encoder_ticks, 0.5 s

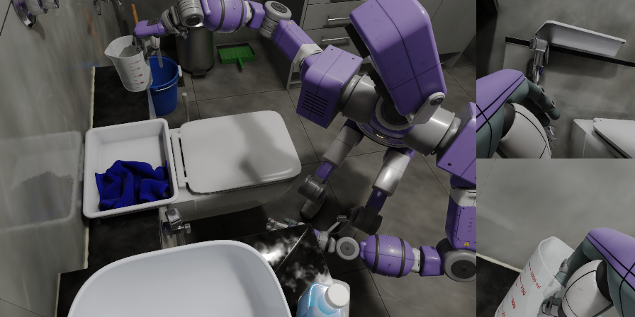R joints -47 57 110 97 64 -61 36, 322 -740 806, 16 -25 -95, 50 -81 30, 0, tips 16 38 124, 20 52 126, 4 49 124, -13 51 122. L joints 71 32 -76 103 -34 6 111, 406 -134 487, -21 -82 -54, -73 50 -47, 58, tips 15 -10 125, 21 -84 125, 4 -84 126, -12 -84 122. Torso joints 102. Camera 871 -15 1466, -49 -31 -81, -58 82 4
1514,2691,3295,3148,2776,1350,2456,0,16,38,124,20,52,126,4,49,124,-13,51,122,2852,2415,1186,3218,1659,2114,3316,58,15,-10,125,21,-84,125,4,-84,126,-12,-84,122,102

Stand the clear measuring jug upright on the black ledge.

1549,2838,3245,3019,2609,1298,2585,0,16,73,105,18,26,111,5,44,121,-11,45,119,2852,2416,1186,3218,1658,2114,3317,59,14,-10,124,20,-83,125,4,-84,126,-12,-83,122,102
